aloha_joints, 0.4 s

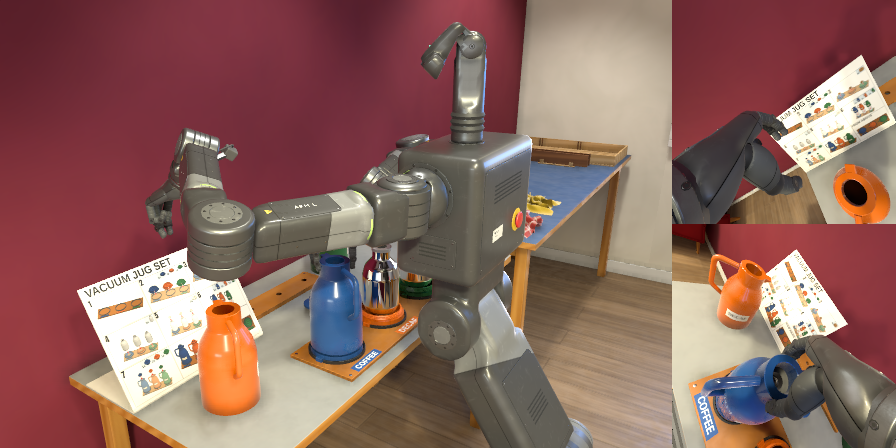R joints 82 29 -96 134 42 -75 74, 319 8 252, -1 1 -100, 81 59 0, 67, tips 15 5 124, 24 86 125, 7 88 126, -10 43 56, -22 42 51. L joints 93 71 -77 110 73 -75 40, 482 339 402, 1 -1 -100, -100 0 -1, 67, tips 15 -6 124, 24 -88 125, 6 -88 125, -10 -41 66, -22 -39 60. Torso joints 369. Base. Camera -463 1058 811, 56 -76 -33, -81 -59 -2
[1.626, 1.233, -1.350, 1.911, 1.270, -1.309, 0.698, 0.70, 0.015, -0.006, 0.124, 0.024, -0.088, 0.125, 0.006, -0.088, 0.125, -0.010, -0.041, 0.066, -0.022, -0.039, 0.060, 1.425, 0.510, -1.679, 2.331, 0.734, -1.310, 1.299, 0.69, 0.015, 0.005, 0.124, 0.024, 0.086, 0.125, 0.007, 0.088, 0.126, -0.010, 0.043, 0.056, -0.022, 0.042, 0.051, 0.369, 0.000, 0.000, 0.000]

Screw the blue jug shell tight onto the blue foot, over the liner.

[1.624, 1.233, -1.351, 1.912, 1.268, -1.306, 0.700, 0.70, 0.015, -0.006, 0.124, 0.024, -0.088, 0.125, 0.006, -0.088, 0.125, -0.010, -0.041, 0.065, -0.021, -0.039, 0.060, 1.418, 0.187, -1.687, 2.209, 0.838, -1.935, 2.153, 0.54, 0.020, 0.050, 0.114, 0.021, 0.063, 0.123, 0.007, 0.064, 0.121, -0.010, 0.043, 0.055, -0.022, 0.041, 0.051, 0.370, 0.000, 0.000, 0.000]
